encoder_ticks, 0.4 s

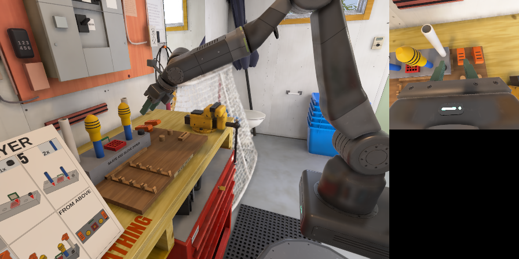R joints -12 36 77 -16 28 24, 703 51 153, 66 0 -75, 0 -100 -1, 45. Torso joints 352. Base. Camera 244 637 376, 39 -83 -39, -91 -41 -3
1911,2463,2926,1867,2369,2320,45,352,0,0,2048

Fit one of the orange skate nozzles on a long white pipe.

1942,2536,2882,1890,2351,2277,45,352,0,0,2048
